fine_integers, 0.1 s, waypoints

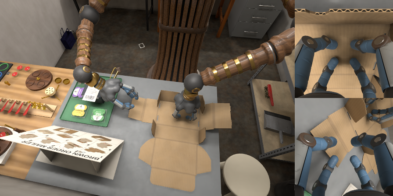R 653 -236 91, -1 72 -69, 95 22 23, 50, tips 0 -35 179, 35 0 179, 0 35 179, -33 0 179. L 642 57 20, 1 1 -100, -71 71 0, 46, tips 0 33 178, 33 0 178, 0 -33 178, -35 -1 178. Base. Camera 1058 -46 862, -49 -12 -86, -18 98 -4
65282,-23584,9148,-14735,-20554,-8707,4981,0,-3465,17911,3489,-9,17911,41,3475,17929,-3324,12,17878,64159,5720,2007,-11997,28954,75,4643,0,3312,17789,3260,-1,17772,0,-3290,17788,-3452,-54,17822,0,0,0

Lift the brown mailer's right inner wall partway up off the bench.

65329,-25579,6675,-12744,-22731,-9189,5032,0,-3553,17902,3455,-6,17924,38,3448,17942,-3394,27,17931,63947,5507,1018,-12007,29083,47,5847,0,3712,17989,3875,-46,18083,243,-4048,18099,-3452,-254,18022,3,-1,7
